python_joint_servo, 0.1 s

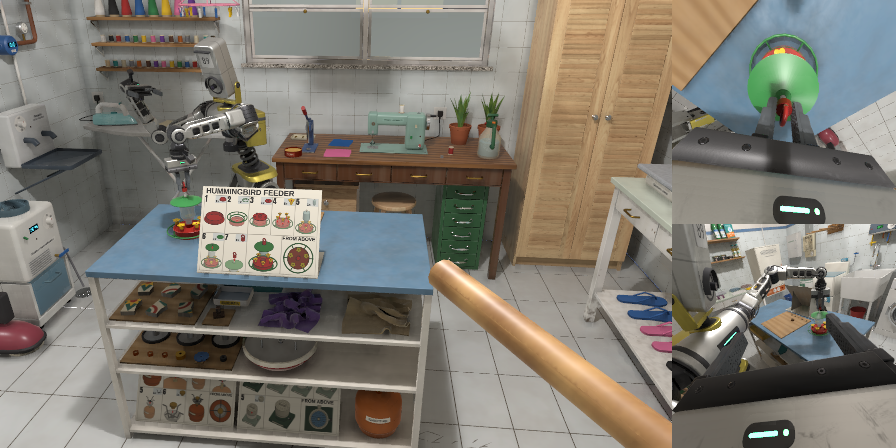R joints 59 26 3 99 -53 97 -25, 367 -153 446, -22 97 -7, 97 23 6, 110. L joints -35 120 24 77 -63 82 88, 439 493 196, 0 0 -100, 100 -4 0, 21. Torso joints 365. Base. Camera 952 2350 880, -50 -76 -42, -84 55 0
right.servo_j([1.037, 0.451, 0.049, 1.720, -0.933, 1.697, -0.439])
right.gripper.move(0.110)
left.servo_j([-0.606, 2.087, 0.419, 1.351, -1.105, 1.438, 1.541])
left.gripper.move(0.021)
torso.move(0.365)
base.move(0.000, 0.000, 0.000)

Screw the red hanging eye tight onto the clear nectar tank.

right.servo_j([1.037, 0.451, 0.049, 1.719, -0.933, 1.697, -0.440])
left.servo_j([-0.608, 2.082, 0.418, 1.356, -1.107, 1.428, 1.544])
left.gripper.move(0.001)
